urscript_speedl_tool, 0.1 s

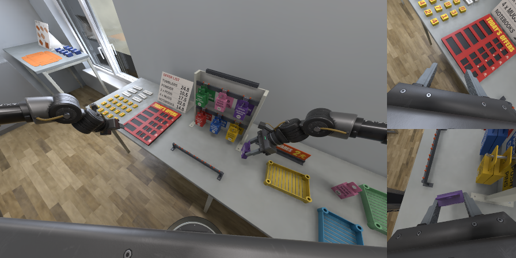R 274 552 348, -56 82 12, 20 -1 98, 53. L -420 519 458, -11 82 57, 98 0 20, 66. Base. Camera 689, 0 76 66, 100 0 0

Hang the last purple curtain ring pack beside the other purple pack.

speedl(in_tool([0.109, 0.021, -0.036, -0.68, -0.02, 0.98]), a=5) # right
rq_move(138) # right
speedl(in_tool([0.000, 0.000, 0.000, 0.00, 0.00, 0.00]), a=5) # left
rq_move(101) # left
set_base([0.000, 0.000, 0.00])
